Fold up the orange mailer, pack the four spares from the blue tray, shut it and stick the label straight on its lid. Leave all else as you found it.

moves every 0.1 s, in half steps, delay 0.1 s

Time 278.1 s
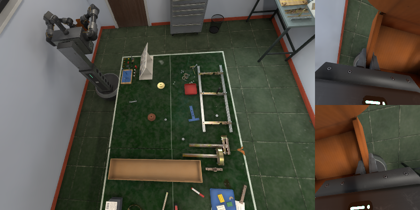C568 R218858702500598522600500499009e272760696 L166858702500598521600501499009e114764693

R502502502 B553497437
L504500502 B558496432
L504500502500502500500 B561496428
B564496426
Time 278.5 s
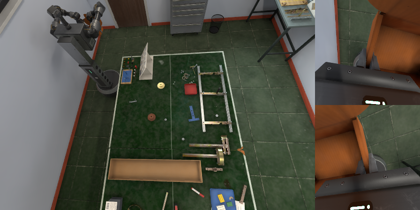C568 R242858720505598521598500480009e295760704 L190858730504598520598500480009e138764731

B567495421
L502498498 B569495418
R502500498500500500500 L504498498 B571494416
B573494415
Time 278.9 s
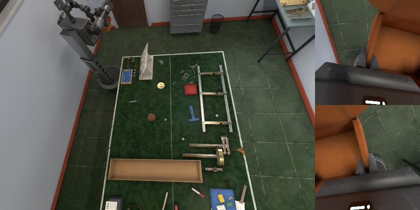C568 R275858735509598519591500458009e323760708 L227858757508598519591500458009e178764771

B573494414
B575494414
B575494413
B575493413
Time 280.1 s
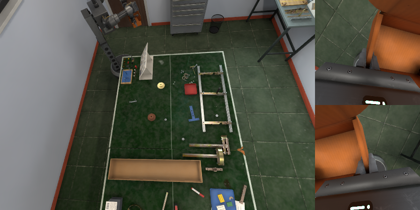C568 R386858730519598508540500408009e403760679 L365858779518598508540500408009e336764822

B547496447
B542497454
R496498502 L496498500 B537497460
B531498469
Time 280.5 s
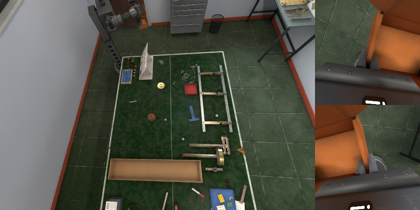C568 R409858718520598505524500403009e416760665 L396858769520598505524501403009e371764817

B526498475
B521499482
B514499489
R498500504 L496498502 B508499494
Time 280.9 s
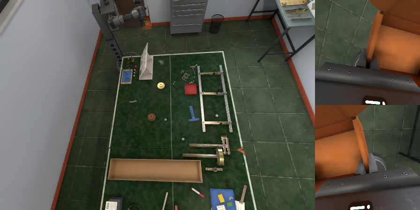C568 R420858711521598503517500401009e423760659 L411858763520598504517501401009e388764814

hold
R496498502
R498498500500500500500
hold
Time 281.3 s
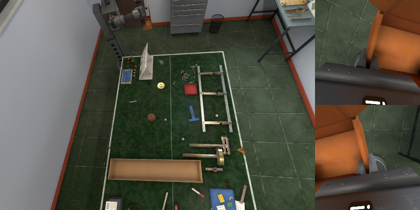C568 R420858712521598503517500401009e423760660 L412858763520598504517500401009e388764814

hold
hold
hold
hold
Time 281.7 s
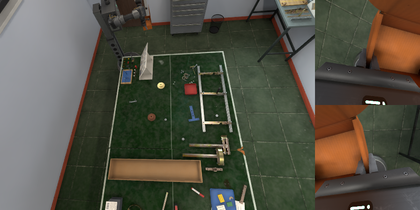C568 R421858711521598503516500401009e423760659 L412858763520598504516501401009e389764814

L498498500500500500500 B500500500
B506500498
B519500495
B535500494
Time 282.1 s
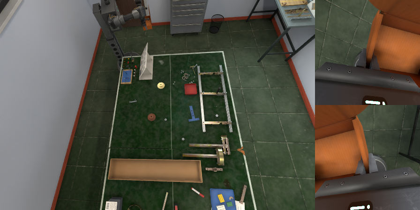C568 R422857710521598503515500401009e425760657 L414857762520598504515501401009e394764812

B547500497
L510506502 B556501494
B560501491
B559501490
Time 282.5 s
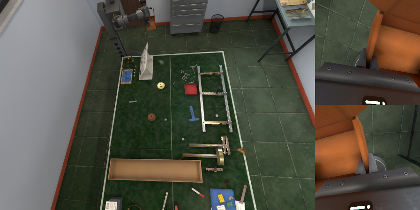C568 R443858709521598502512500401009e445760656 L436858761520598503512501401009e419764813

B551501489
B540501492
B525501494
B511501498
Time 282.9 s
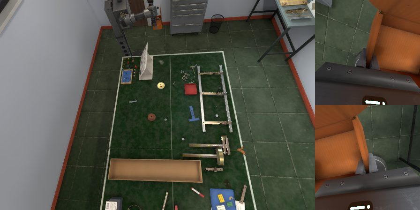C568 R464859708520598502509500400009e461760656 L459858760520598502509501400009e439764813

B504501499
B505501498
B510501497
B515501497
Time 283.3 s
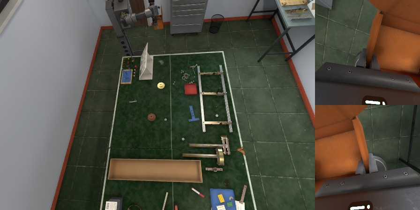C568 R464857708522598502509500400009e463760656 L459857761521598502509501400009e442764813

B520501497
B524501497
B527501497
B531501497
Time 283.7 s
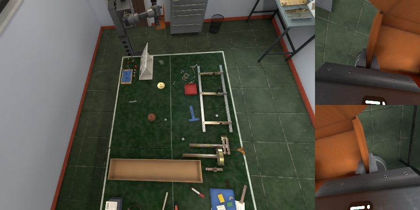C568 R473858709521598502508500400009e473760657 L469858761520598502508501400009e451764814

B535501496
B540501495
B543501495
B547501495
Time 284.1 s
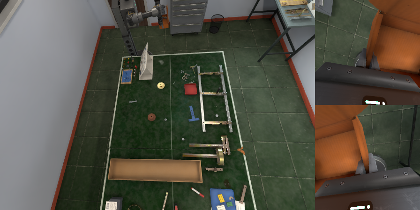C568 R491858710521598502508500400009e488760658 L487858763520598502508501400009e468764815

B550501494
B554500494
B556500493
B560500494
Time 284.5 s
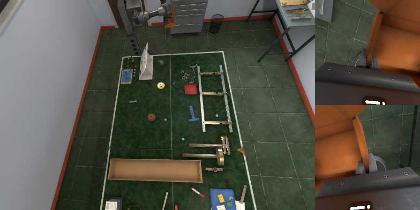C568 R509858711521598501507500400009e510760659 L506858764520598502507501400009e491764817

B562500495
B565500494
B567500493
B570500493
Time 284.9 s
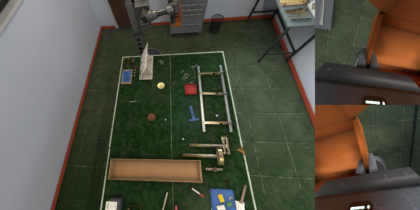C568 R535858713521598501506500400009e536760661 L532858765520598502506501400009e518764818

B572499493
B574499493
B575499494
B576499495
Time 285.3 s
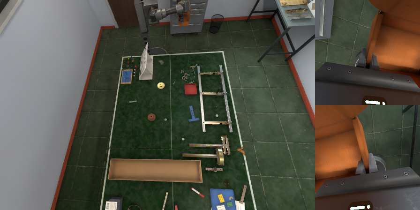C568 R566858713521598501504500400009e565760661 L563858766520598502504501400009e550764819

B578499494
B579499495
B579499496
B579499496
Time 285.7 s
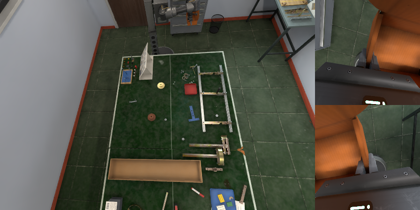C568 R598858713521598501502500400009e597760661 L596858766520598501502501400009e585764820

B579500496
B579500497
B580500496
B578499494
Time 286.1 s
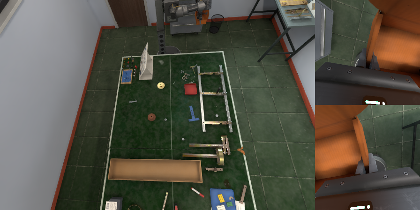C568 R635858714521598500501500400009e629760662 L634858767520598501501501400009e619764820

B577499495
B577499496
B575500497
B574500496
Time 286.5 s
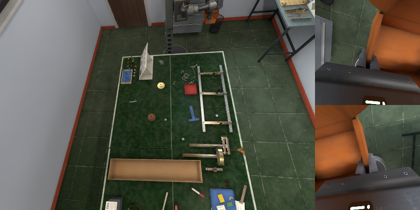C568 R663858713521598500500500400009e660760661 L663858766520598501500501400009e652764820

B572500496
B570500495
B568500495
B565499495
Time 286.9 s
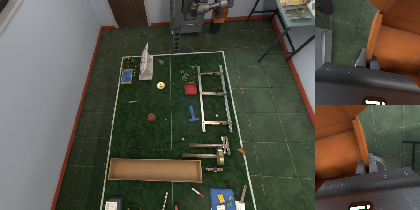C568 R692858713521598500499500400009e688760661 L693858766520598500499501400009e682764820

B563499496
B561500498
B557500499
B554500497
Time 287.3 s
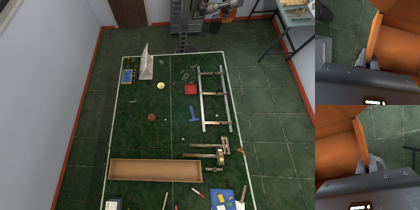C568 R718858712521598500498500400009e713760660 L719858765520598500498501400009e709764819

B550500496
B547500497
B544500497
B540500497
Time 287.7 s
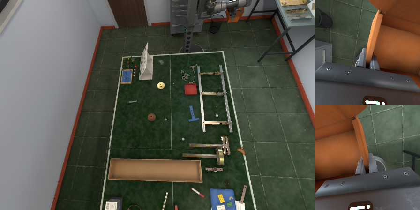C568 R741858711521598499497500400009e733760659 L743858764520598500497501400009e730764818

B535500497
B532500498
B528500498
B524500499
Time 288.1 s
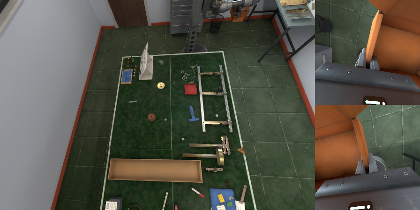C568 R753858710521598499496500400009e746760659 L755858763520598500496501400009e744764817

B520500499
B515500499
B511500499
B507500500
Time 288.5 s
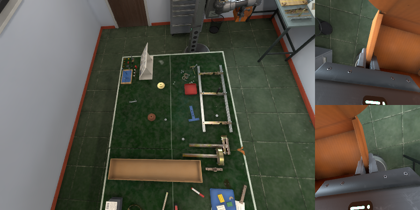C568 R761858710521598499495500400009e752760658 L764858762520598500495501400009e751764817

hold
B503500497
B508500492
B515500486
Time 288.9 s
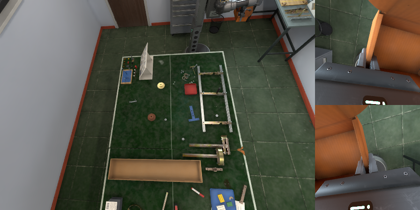C568 R762858709521598499495500400009e754760657 L765858762520598500495501400009e754764816

B521499480
B527499474
R502502496 B532499469
B538499465
